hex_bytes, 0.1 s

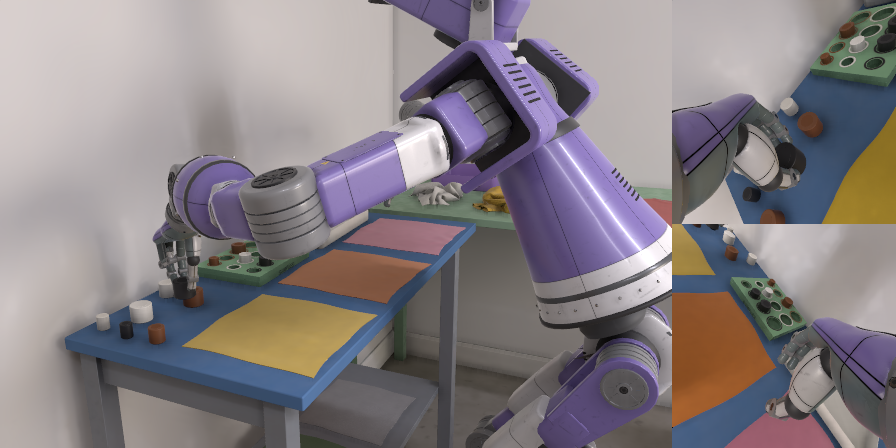R 79 361 1449, 0 100 0, -100 0 -5, 50, tips 15 14 124, 23 79 125, 6 79 125, -10 40 66. L -281 404 1069, 0 100 0, 61 0 -79, 33, tips 15 -22 124, 23 -69 125, 6 -71 125, -10 -43 56. Base. Camera 484, -1 27 96, 100 2 0

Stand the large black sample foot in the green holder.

8008008008008008007B48008008008008008008008008008008008008A97AD7F1801803822D068007F4800800800800800800800800800800800800800
